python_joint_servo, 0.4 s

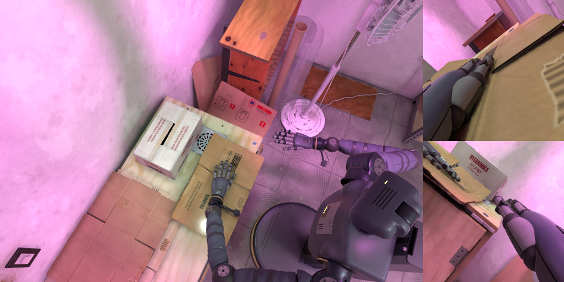R joints -58 36 21 127 127 -8 -91, 336 -332 794, 57 16 -81, 78 22 59, 29, tips 55 104 74, 27 143 97, 4 153 102, -18 145 98, -40 123 85. L joints 75 25 -118 77 20 19 53, 538 -36 752, 10 -44 -89, -20 87 -45, 29, tips 54 -104 75, 26 -143 97, 3 -153 103, -18 -144 98, -40 -122 86. Torso joints 649. Base. Camera 438 310 2161, 17 -34 -93, -89 -45 0
right.servo_j([-1.014, 0.633, 0.367, 2.211, 2.224, -0.144, -1.594])
right.gripper.move(0.029)
right.move_thumb(0.055, 0.104, 0.074)
right.move_index(0.027, 0.143, 0.097)
right.move_middle(0.004, 0.153, 0.102)
right.move_ring(-0.018, 0.145, 0.098)
right.move_little(-0.040, 0.123, 0.085)
left.servo_j([1.313, 0.431, -2.062, 1.349, 0.346, 0.326, 0.930])
left.gripper.move(0.029)
left.move_thumb(0.054, -0.104, 0.075)
left.move_index(0.026, -0.143, 0.097)
left.move_middle(0.003, -0.153, 0.103)
left.move_ring(-0.018, -0.144, 0.098)
left.move_little(-0.040, -0.122, 0.086)
torso.move(0.649)
base.move(0.000, 0.000, 0.000)

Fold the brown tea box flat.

right.servo_j([-1.016, 0.633, 0.367, 2.213, 2.224, -0.143, -1.594])
right.move_little(-0.040, 0.123, 0.084)
left.servo_j([1.055, 0.718, -1.732, 1.761, 0.308, 0.017, 0.732])
left.gripper.move(0.030)
left.move_thumb(0.057, -0.103, 0.075)
left.move_index(0.026, -0.143, 0.098)
left.move_middle(0.005, -0.155, 0.100)
left.move_ring(-0.017, -0.144, 0.098)
